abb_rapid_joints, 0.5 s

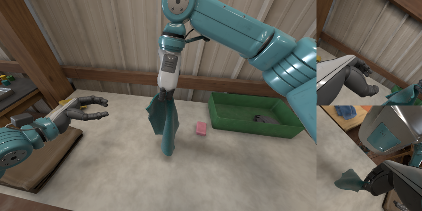R joints 106 19 -74 84 111 -103 -92, 466 -64 343, 42 -1 -91, -86 32 -40, 0, tips 17 43 123, 22 58 125, 5 55 124. L joints 14 54 -12 136 48 -35 93, 461 148 300, 24 -94 -26, -97 -24 -2, 39, tips 15 -20 124, 21 -74 125, 4 -74 125. Torso joints 317. Base. Head -5 42. Camera 148 -7 579, 74 -6 -67, -9 -100 0
T_ROB_R: MoveAbsJ [105.7,18.9,-74.3,84.2,111.0,-102.9,-92.3], vmax, fine, tool0;
T_ROB_R: g_MoveTo 0.0;
T_ROB_R: Set_thumb [16.9,42.5,122.6];
T_ROB_R: Set_index [21.6,57.5,125.4];
T_ROB_R: Set_middle [4.6,55.4,123.7];
T_ROB_L: MoveAbsJ [14.0,54.0,-12.0,135.9,47.5,-35.0,92.9], vmax, fine, tool0;
T_ROB_L: g_MoveTo 39.5;
T_ROB_L: Set_thumb [14.7,-19.9,124.5];
T_ROB_L: Set_index [21.1,-74.4,125.3];
T_ROB_L: Set_middle [4.1,-74.4,125.3];
Set_torso [316.5];
Set_base [0.0,0.0,0.0];
Set_head [-5.0,42.0];

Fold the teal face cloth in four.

T_ROB_R: MoveAbsJ [106.1,16.6,-75.1,78.2,108.6,-102.2,-91.2], vmax, fine, tool0;
T_ROB_R: Set_thumb [17.3,56.0,117.3];
T_ROB_R: Set_index [20.4,44.5,120.3];
T_ROB_R: Set_middle [4.7,52.3,122.2];
T_ROB_L: MoveAbsJ [21.3,33.1,-21.3,142.8,19.3,-58.5,99.4], vmax, fine, tool0;
T_ROB_L: g_MoveTo 39.3;
T_ROB_L: Set_thumb [14.8,-19.6,124.5];
T_ROB_L: Set_index [21.1,-74.2,125.3];
Set_base [0.0,0.1,0.0];
